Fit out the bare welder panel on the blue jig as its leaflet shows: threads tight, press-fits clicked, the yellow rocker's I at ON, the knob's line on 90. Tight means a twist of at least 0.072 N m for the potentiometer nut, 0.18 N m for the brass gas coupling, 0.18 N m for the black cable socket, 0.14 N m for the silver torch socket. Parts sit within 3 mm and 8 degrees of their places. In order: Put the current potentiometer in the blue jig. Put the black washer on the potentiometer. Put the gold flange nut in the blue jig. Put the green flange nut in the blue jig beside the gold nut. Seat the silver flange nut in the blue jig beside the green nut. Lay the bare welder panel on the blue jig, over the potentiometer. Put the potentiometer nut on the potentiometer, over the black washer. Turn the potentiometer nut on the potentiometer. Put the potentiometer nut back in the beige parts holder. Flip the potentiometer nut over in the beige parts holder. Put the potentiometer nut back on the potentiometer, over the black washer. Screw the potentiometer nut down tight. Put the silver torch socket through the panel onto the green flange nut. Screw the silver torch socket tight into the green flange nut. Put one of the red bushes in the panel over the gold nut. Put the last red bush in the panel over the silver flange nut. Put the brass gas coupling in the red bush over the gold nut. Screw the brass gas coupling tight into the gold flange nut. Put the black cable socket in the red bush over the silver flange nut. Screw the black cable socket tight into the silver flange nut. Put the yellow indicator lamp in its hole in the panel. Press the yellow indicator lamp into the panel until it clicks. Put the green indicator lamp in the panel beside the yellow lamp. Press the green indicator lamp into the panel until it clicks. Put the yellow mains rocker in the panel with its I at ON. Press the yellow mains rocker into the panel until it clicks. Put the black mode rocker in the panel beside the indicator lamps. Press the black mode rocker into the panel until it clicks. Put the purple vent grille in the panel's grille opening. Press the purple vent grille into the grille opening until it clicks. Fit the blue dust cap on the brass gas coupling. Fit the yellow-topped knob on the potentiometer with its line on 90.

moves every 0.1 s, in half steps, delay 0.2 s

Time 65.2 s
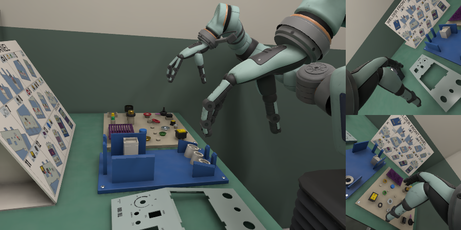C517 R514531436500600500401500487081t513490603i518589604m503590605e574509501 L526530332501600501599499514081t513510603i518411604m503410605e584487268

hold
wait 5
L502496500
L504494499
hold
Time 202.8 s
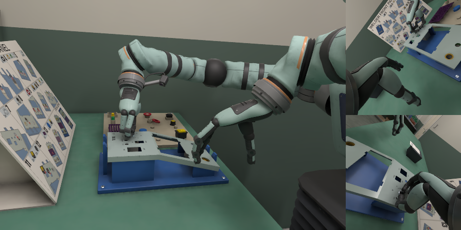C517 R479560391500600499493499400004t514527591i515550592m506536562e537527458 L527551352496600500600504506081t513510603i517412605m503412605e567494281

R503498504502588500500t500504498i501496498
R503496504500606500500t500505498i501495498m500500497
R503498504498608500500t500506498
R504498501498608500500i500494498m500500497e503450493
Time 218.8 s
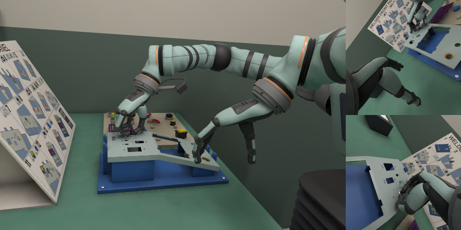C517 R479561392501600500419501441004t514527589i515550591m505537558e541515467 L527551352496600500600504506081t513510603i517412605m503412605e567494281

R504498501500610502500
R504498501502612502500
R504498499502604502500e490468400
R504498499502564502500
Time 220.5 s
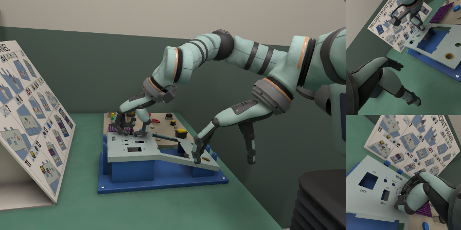C517 R480561392501600500400501503007t515524590i515551590m505536558e539506457 L527551352496600500600504506081t513510603i517412605m503412605e567494281

R502498498498390500500t500501500
R502498498498390500500
R500498498498390500500
R502498498498398500500
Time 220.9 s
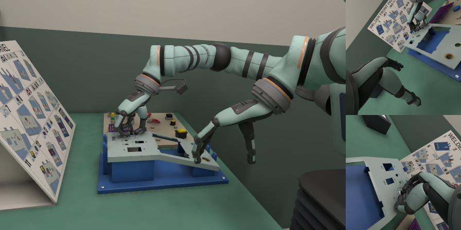C517 R480561392501600501430501429008t515524590i515553591m505536558e541516467 L527551352496600500600504506081t513510603i517412605m503412605e567494281

R504498497496436501500
hold
R504498499500496500500
hold
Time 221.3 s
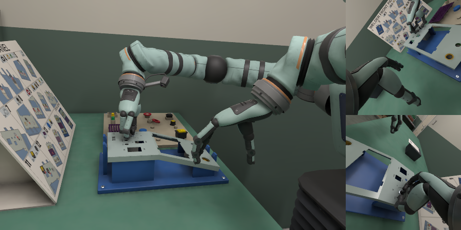C517 R479561391500600499491499400007t515525590i515553591m505536558e537524459 L527551352496600500600504506081t513510603i517412605m503412605e567494281

hold
hold
hold
hold
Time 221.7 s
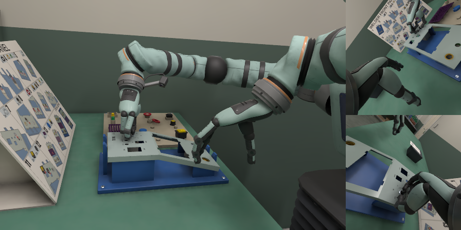C517 R479561391500600499493499400007t515525590i515553591m505536558e537525458 L527551352496600500600504506081t513510603i517412605m503412605e567494281

Rt500504501i500497501m500500505
Ri500496501
Rt500502501
Rt500500499i500499500
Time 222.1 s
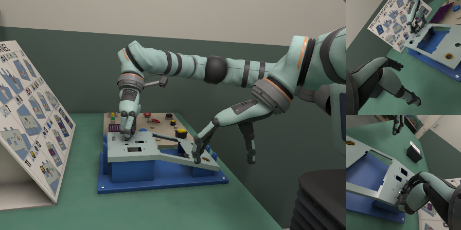C517 R479561391500600499493499400005t515526590i515552591m505536560e537525458 L527551352496600500600504506081t513510603i517412605m503412605e567494281

Rt501503498i501497498m500500499
Rm500500498
Rt501504499m500500497
Ri500497499
Rt500504499m500500498
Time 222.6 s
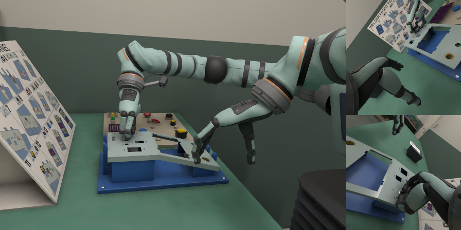C517 R479561391500600499492499400004t515526590i515551591m505536561e537525458 L527551352496600500600504506081t513510603i517412605m503412605e567494281

hold
hold
hold
R502500500500510500500
R502500502500528500500e506490517
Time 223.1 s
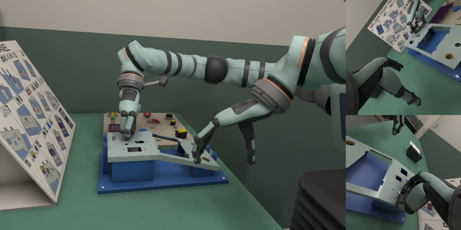C517 R479561391500600499492499400004t514527590i515551591m505536559e537525458 L527551352496600500600504506081t513510603i517412605m503412605e567494281

R502500502500542500500
R502498502500546500500
R502498502500546500500
R502500502500546500500
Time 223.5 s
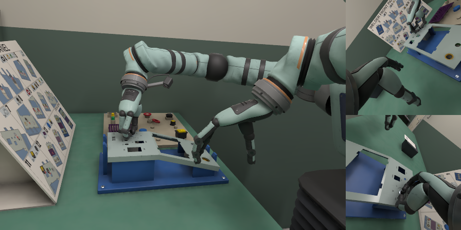C517 R479561391500600499474500403004t514527590i515551591m505536559e538522462 L527551352496600500600504506081t513510603i517412605m503412605e567494281

R502498500500546500500
R502498500500546500500
R502498502500544500500
R502498502500544502500
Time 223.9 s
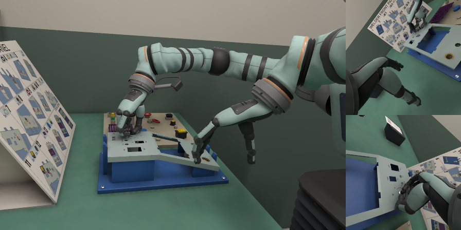C517 R479561392500600500442500418004t514527590i515551591m505536559e540518466 L527551352496600500600504506081t513510603i517412605m503412605e567494281

R502498500500546502500
R502500500500546500500
R504500499500546500500
R504498499500544500500e495476476
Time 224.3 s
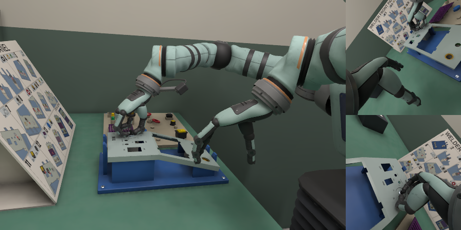C517 R479561392500600500418500443004t514527590i515551591m505536559e541512466 L527551352496600500600504506081t513510603i517412605m503412605e567494281

R502498500500544500500
R502498500500546500500
R504498499500546500500
R504498499502546500500
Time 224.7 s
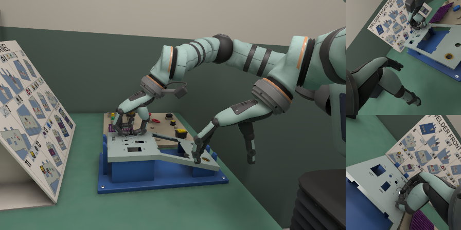C517 R479561392500600499403500474004t514527590i515550591m505536559e541507463 L527551352496600500600504506081t513510603i517412605m503412605e567494281

R504500499502546500500
R502500500500546500500
R504498499500534498500
R504498499502516500500
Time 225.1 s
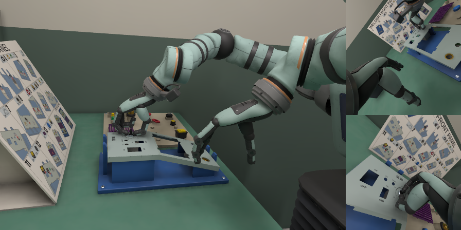C517 R480561392500600499400500509003t514527590i515550591m505536559e539504456 L527551352496600500600504506081t513510603i517412605m503412605e567494281

R502500502502504500500
hold
hold
hold
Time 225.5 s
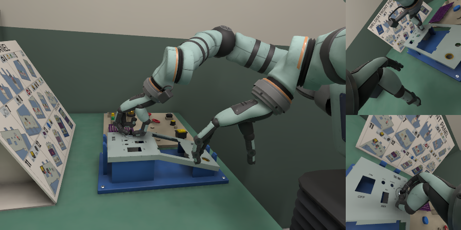C517 R480561392500600500403500525003t514527590i515550591m505536559e539502452 L527551352496600500600504506081t513510603i517412605m503412605e567494281

Rt501502500i500498500
Rt499500500i500499500
Rt500499500i500501500
Rt500498500i500502500
Rt500497500i500503500
hold
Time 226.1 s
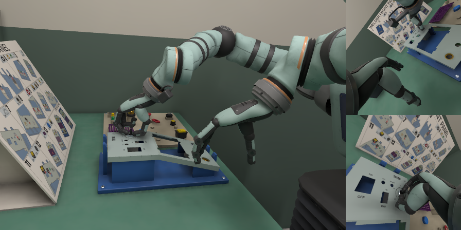C517 R480561392500600500403500525004t514527590i515550591m505536559e539502452 L527551352496600500600504506081t513510603i517412605m503412605e567494281

hold
Rt500501500i499502500
Rt500501500i499502501
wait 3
R500496498
R500494498500494500500
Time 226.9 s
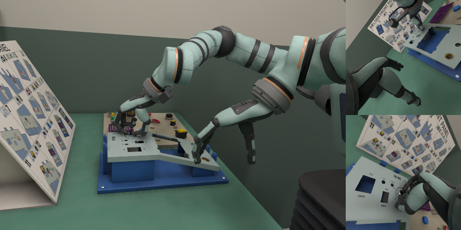C517 R480561392500600500403500524007t514525590i515553591m505536559e539502452 L527551352496600500600504506081t513510603i517412605m503412605e567494281

R500496498500466500500
R500498500500434500500t500499500i500501500m500500501
R500496502498420500500m500500502
R502496502498418500500
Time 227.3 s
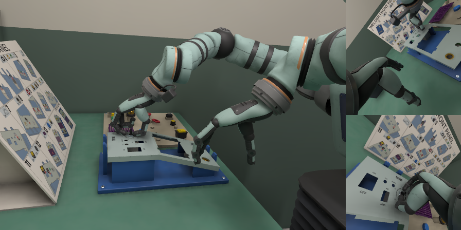C517 R479561392500600500401500513007t514525590i515554591m505536559e539504454 L527551352496600500600504506081t513510603i517412605m503412605e567494281

R502498500500416500500
R500498498498422500500m500500501
R500496498498452502500t501500501
hold
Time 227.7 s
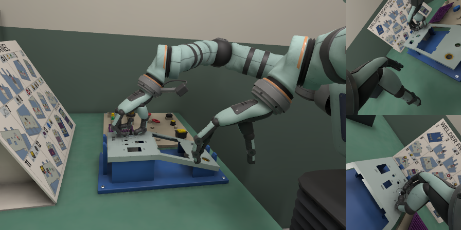C517 R479561392501600501415501447008t514525590i515555591m505536561e541511465 L527551352496600500600504506081t513510603i517412605m503412605e567494281

Rm500500501
hold
hold
Rt500502500i500497500
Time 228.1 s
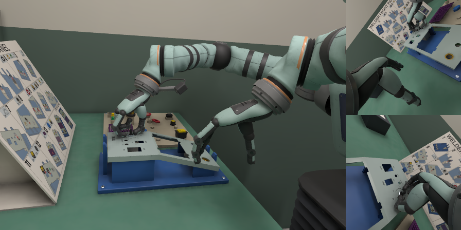C517 R479561391500600500423500436008t515525591i515555591m505536561e541514466 L527551352496600500600504506081t513510603i517412605m503412605e567494281

Rt500504500i500495500
Rt500504500
Rt500499500i501495500
Ri501495500
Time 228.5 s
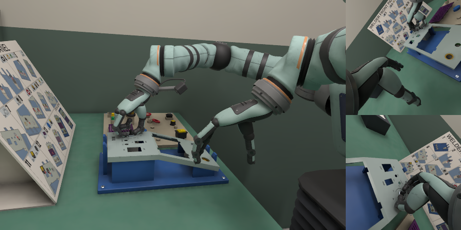C517 R479561391500600500423500436005t515526591i515552592m505536562e541514466 L527551352496600500600504506081t513510603i517412605m503412605e567494281

Ri500499500
Rt500504498i500498498
R502498502m500500498
Rt501505498i501497498
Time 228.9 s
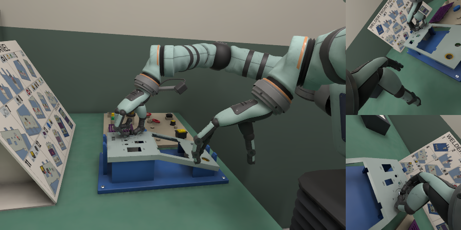C517 R479561391500600500423500436005t515525591i515548592m505536562e541514466 L527551352496600500600504506081t513510603i517412605m503412605e567494281

Rm500500498
Rt501504499m500500498
Rt500505499i500495498m500500498
Rt500506498m500500498
Ri501493497m500500498
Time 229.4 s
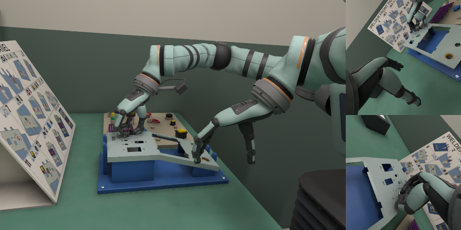C517 R479561392500600500423500436004t515527590i516549591m506536559e541514466 L527551352496600500600504506081t513510603i517412605m503412605e567494281

R502498500500502500500t501507497m500500498e499496494
R502498500500518500500t501508497i502492496m500500498
R502498500500536500500
R504498499500544500500t501509496i502491495m500501498
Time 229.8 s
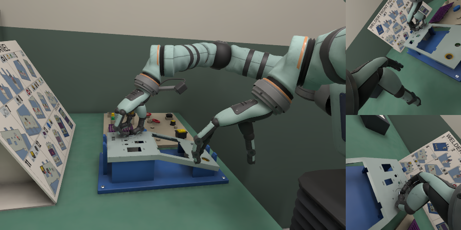C517 R479561392500600500422500438003t515527590i515549592m506536557e541513466 L527551352496600500600504506081t513510603i517412605m503412605e567494281

R504498501500546500500
R502498502500546500500t501510496i501490495m500501498
R502498500500546500500
R504498499500546500500
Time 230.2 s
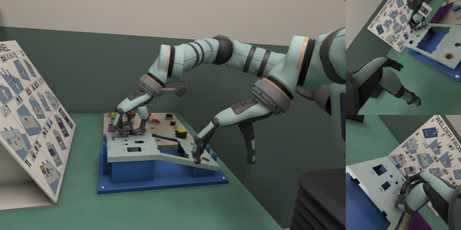C517 R479561392500600500407500463004t515527590i517549592m506537555e541509464 L527551352496600500600504506081t513510603i517412605m503412605e567494281

R504498499500542500500
R502500500500526500500
hold
R502500500502502500500
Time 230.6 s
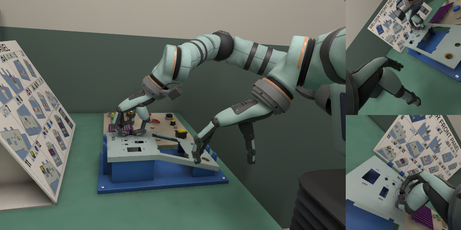C517 R479560392500600499400500498004t514527591i519548592m506537554e540506458 L527551352496600500600504506081t513510603i517412605m503412605e567494281

Rt502511495i498490494m500500499
hold
hold
R502498500500500500500
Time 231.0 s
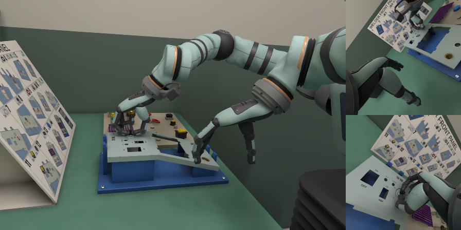C517 R479560392500600500400500501004t514527591i517548592m506538553e539505457 L527551352496600500600504506081t513510603i517412605m503412605e567494281

hold
hold
hold
R502496500
hold
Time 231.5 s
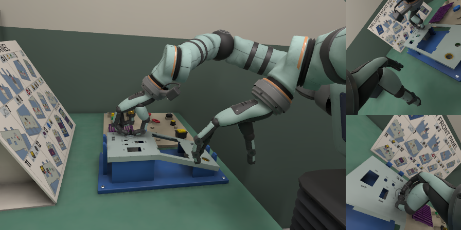C517 R479560392500600500400500501004t514526591i515548592m506537553e539505457 L527551352496600500600504506081t513510603i517412605m503412605e567494281

hold
hold
Rt503511495i502491495
Rt502505498i501496498
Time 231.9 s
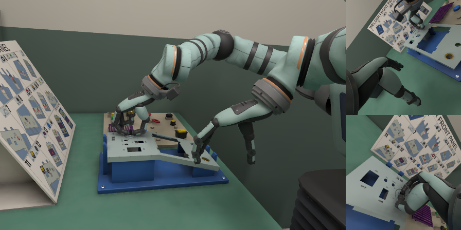C517 R479560392500600500400500501004t514526591i515548592m506537553e539505457 L527551352496600500600504506081t513510603i517412605m503412605e567494281

Rt499500500i499500500
Rt499499500i499501500
Rt499498500i499502500
Rt500497500i500503500
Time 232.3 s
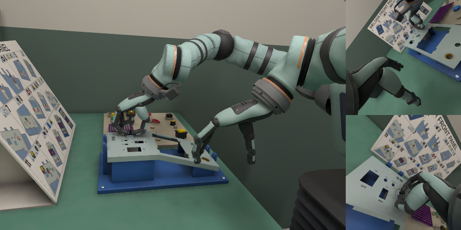C517 R479560392500600500400500501004t515526591i516548592m506537553e539505457 L527551352496600500600504506081t513510603i517412605m503412605e567494281

Rt500496500i500506500m500500501
Rt500499500i499505500m500499505
Rm500500505
Rm500500505
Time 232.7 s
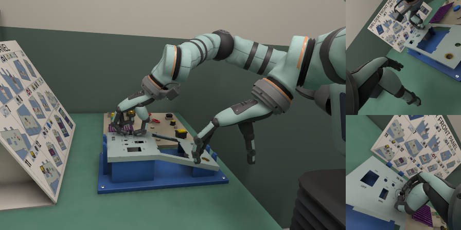C517 R479560392500600500400500501008t514523591i515551592m506537553e539505457 L527551352496600500600504506081t513510603i517412605m503412605e567494281

Rm500500505
hold
Rm500500503
hold
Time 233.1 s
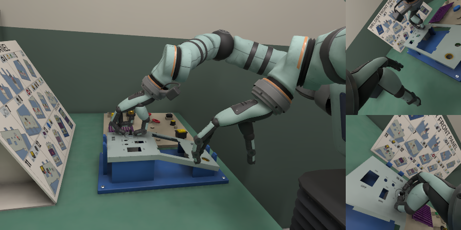C517 R479560392500600500400500501010t514523591i514555592m506537558e539505457 L527551352496600500600504506081t513510603i517412605m503412605e567494281

hold
R502500500500462500500
R504502499500426500500
R502500502500414500500
R500498502500412500500
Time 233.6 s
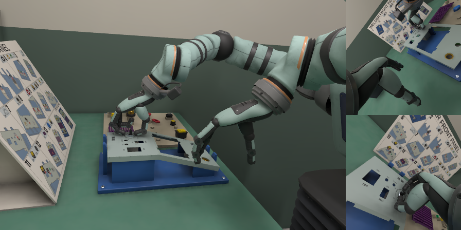C517 R479561391500600500401500489010t514523591i514555592m506537562e540506459 L527551352496600500600504506081t513510603i517412605m503412605e567494281

R500498500498412500500
R500498498498420500500
R502498498498450500500
R502498500498482500500
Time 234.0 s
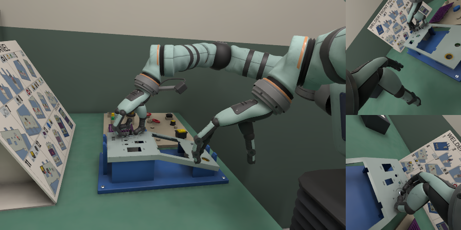C517 R479561391501600500428501430010t514524591i515555592m506537562e541515466 L527551352496600500600504506081t513510603i517412605m503412605e567494281

hold
Rt500501499
hold
hold
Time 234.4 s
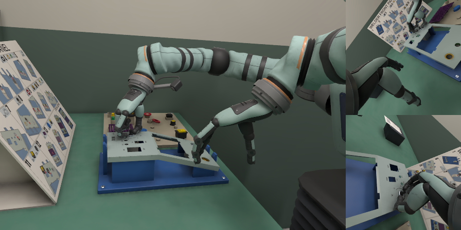C517 R479561391500600499445500416009t514524590i514555592m506537562e540518466 L527551352496600500600504506081t513510603i517412605m503412605e567494281

Rt500504500
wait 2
Rt500499500i500499500
Rt501501498i501495498m500500499
Rm500500498
